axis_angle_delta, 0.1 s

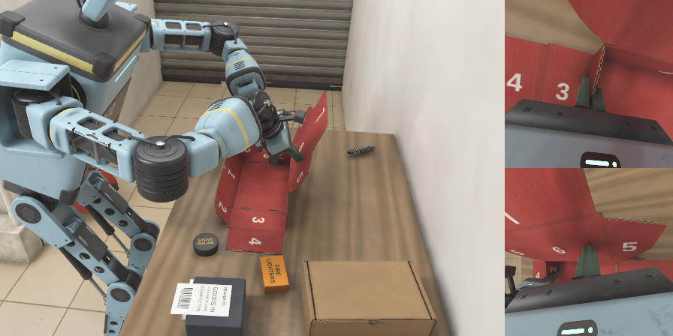R 611 -82 165, 55 25 -79, 13 -97 -22, 0. L 551 114 17, 35 -1 -94, -2 -100 0, 3. Base. Camera 560 -1042 799, -6 82 -58, 100 7 1

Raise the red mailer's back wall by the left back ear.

right position: -2.7 -4.1 -1.9; rotation: 0.00 0.00 1.00 6.5
left position: 0.1 0.0 -2.0; rotation: 0.05 0.91 -0.42 1.0; gripper: 0.0
base: 0.0 0.0 0.0
